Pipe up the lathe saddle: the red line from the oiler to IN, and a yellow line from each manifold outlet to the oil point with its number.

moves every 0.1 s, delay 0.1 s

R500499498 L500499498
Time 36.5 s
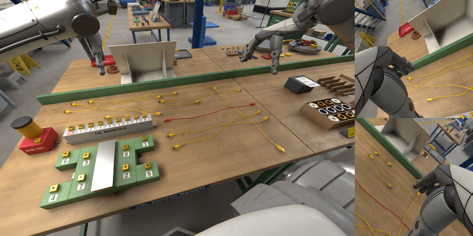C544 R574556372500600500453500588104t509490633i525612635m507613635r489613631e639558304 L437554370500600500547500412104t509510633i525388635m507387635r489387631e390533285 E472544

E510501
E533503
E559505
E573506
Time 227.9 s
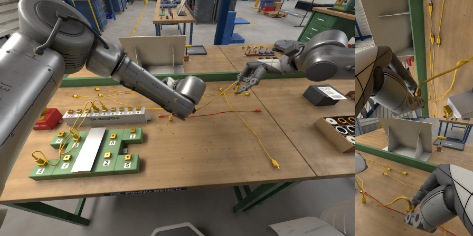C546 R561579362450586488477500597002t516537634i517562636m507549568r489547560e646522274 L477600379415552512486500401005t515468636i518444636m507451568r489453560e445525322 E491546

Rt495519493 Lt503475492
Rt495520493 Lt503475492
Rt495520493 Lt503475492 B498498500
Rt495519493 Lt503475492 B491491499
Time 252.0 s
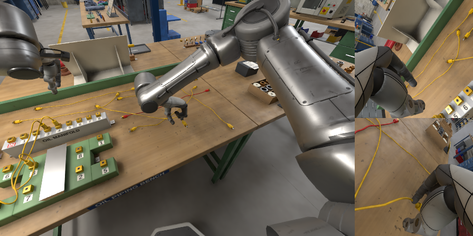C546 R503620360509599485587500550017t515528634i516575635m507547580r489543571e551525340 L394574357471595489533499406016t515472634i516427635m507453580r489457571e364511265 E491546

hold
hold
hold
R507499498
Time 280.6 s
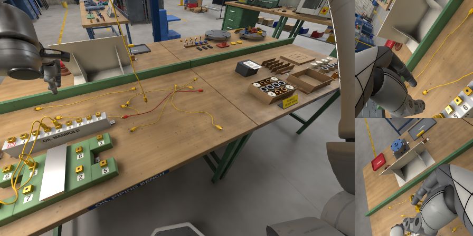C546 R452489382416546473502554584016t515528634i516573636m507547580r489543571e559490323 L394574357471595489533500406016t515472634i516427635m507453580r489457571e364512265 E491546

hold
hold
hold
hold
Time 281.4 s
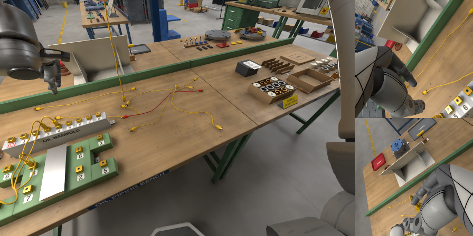C546 R452489382416546473502554584016t515528634i516573635m507547580r489543571e559490323 L394574357471595489533500406016t515472634i516427635m507453580r489457571e364512265 E491546

hold
hold
hold
hold
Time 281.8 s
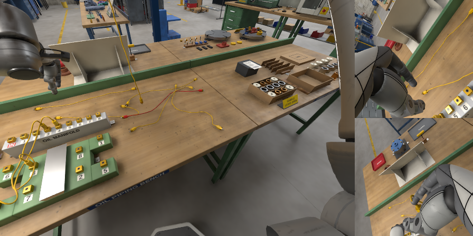C546 R452489382416546473502554584016t515528634i516573635m507547580r489543571e559490323 L394574357471595489533500406016t515472634i516427635m507453580r489457571e364512265 E491546

Ri500500501
hold
hold
hold
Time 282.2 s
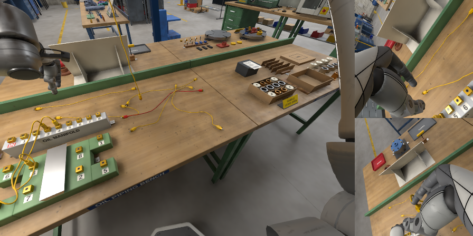C546 R452489382416546473502554584016t515528634i516574636m507547580r489543571e559490323 L394574357471595489533500406016t515472634i516427635m507453580r489457571e364512265 E491546

Ri500499500
Ri500498500
hold
hold
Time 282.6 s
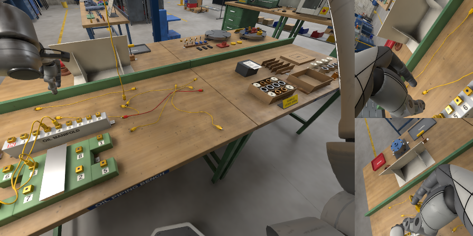C546 R452489382416546473502554584016t515528634i516573636m507547580r489543571e559490323 L394574357471595489533500406016t515472634i516427635m507453580r489457571e364512265 E491546

hold
Ri500499499
hold
hold
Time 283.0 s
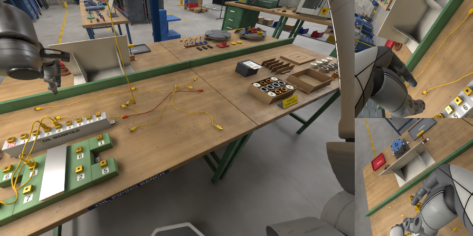C546 R452489382416546473502554584015t515528634i516572635m507547580r489543571e559490323 L394574357471595489533500406016t515472634i516427635m507453580r489457571e364512265 E491546

hold
Ri500501500
hold
hold
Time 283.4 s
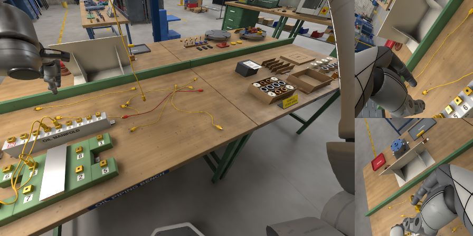C546 R452489382416546473502554584016t515528634i516573635m507547580r489543571e559490323 L394574357471595489533500406016t515472634i516427635m507453580r489457571e364512265 E491546

hold
hold
hold
hold
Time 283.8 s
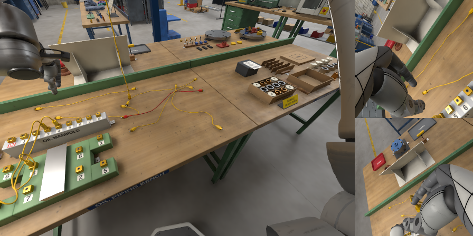C546 R452489382416546473502554584016t515528634i516573635m507547580r489543571e559490323 L394574357471595489533500406016t515472634i516427635m507453580r489457571e364512265 E491546

hold
Ri500500501
hold
hold
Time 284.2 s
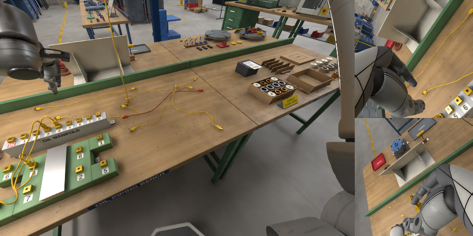C546 R452489382416546473502554584016t515528634i516574636m507547580r489543571e559490323 L394574357471595489533500406016t515472634i516427635m507453580r489457571e364512265 E491546

hold
hold
Ri500499499
Ri500498499
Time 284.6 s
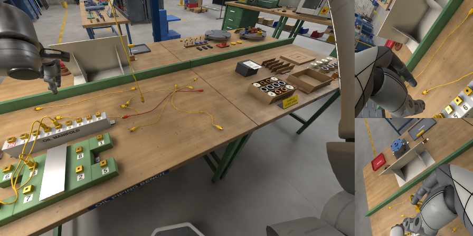C546 R452489382416546473502554584016t515528634i516574636m507547580r489543571e559490323 L394574357471595489533500406016t515472634i516427635m507453580r489457571e364512265 E491546

hold
hold
hold
hold
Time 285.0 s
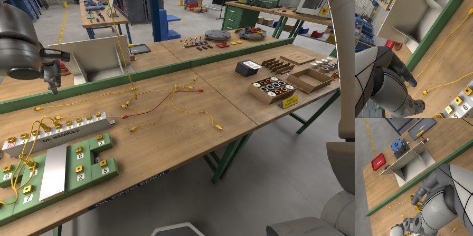C546 R452489382416546473502554584016t515528634i516573635m507547580r489543571e559490323 L394574357471595489533500406016t515472634i516427635m507453580r489457571e364512265 E491546

hold
Ri499500500
hold
hold
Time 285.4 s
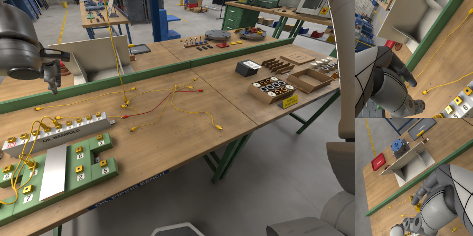C546 R452489382416546473502554584016t515528634i516573635m507547580r489543571e559490323 L394574357471595489533500406016t515472634i516427635m507453580r489457571e364512265 E491546

hold
hold
hold
hold
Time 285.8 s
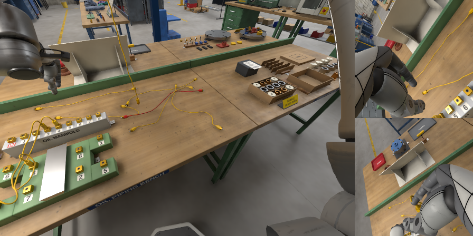C546 R452489382416546473502554584016t515528634i516573635m507547580r489543571e559490323 L394574357471595489533500406016t515472634i516427635m507453580r489457571e364512265 E491546

hold
Ri501500500 B497497502
B490491509
B480482517
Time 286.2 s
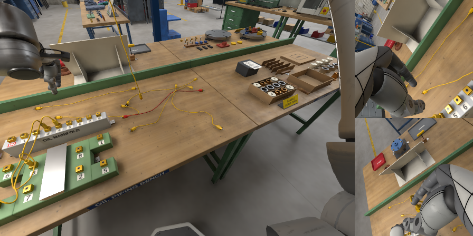C546 R452489382416546473502554584016t515528634i516573635m507547580r489543571e560489323 L394574357471595489533499406016t515472634i516427635m507453580r489457571e365511266 E491546

B470473524
B463465530
B458460535
Ri499499500 B455458538
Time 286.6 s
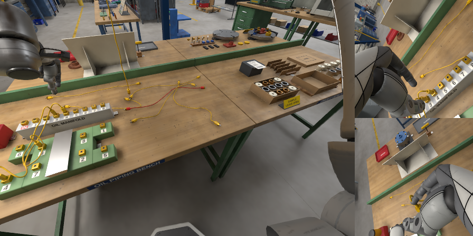C546 R452488381416546473502554584016t515528634i517573635m507547580r489543571e560489324 L395574356471595490533500406016t515472634i516427635m507453580r489457571e363511269 E491546

B455458538
B458461536
B463465532
R501500501 B469471526
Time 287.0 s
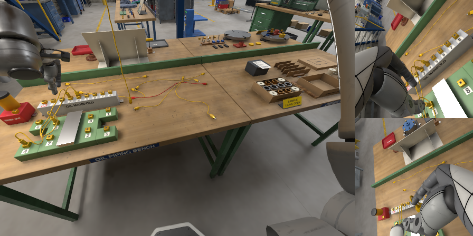C545 R452488382416546473502554584016t515528634i516573636m507547580r489543571e558490325 L394574357471595489533500406016t515472634i516427635m507453580r489457571e363512270 E491546

B477479519
B487489510
hold
Ri500500499
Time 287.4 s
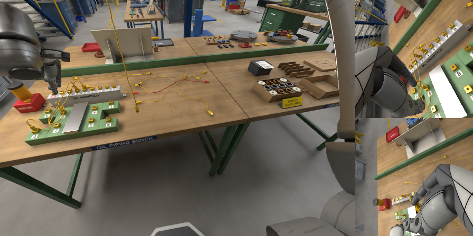C545 R452488383415546473502553584016t515528634i516573636m507547580r489543571e557490325 L394574357471595490533500406016t515472634i516427635m507453580r489457571e363512267 E491546

hold
hold
hold
hold
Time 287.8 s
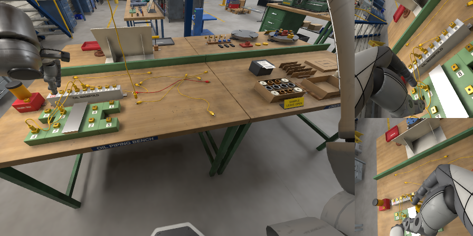C546 R452489382416546473502554584016t515528634i516573635m507547580r489543571e560490323 L394574357471595489533499406016t515472634i516427635m507453580r489457571e365512265 E491546

hold
Ri501500501
hold
hold
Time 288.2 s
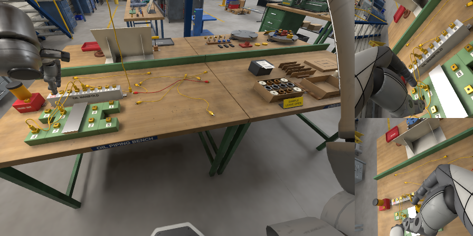C546 R452489382416546473502554584016t515528634i517574635m507547580r489543571e559490323 L394574357471595489533499406016t515472634i516427635m507453580r489457571e364512265 E491546

Ri500499500
hold
hold
Ri499499500
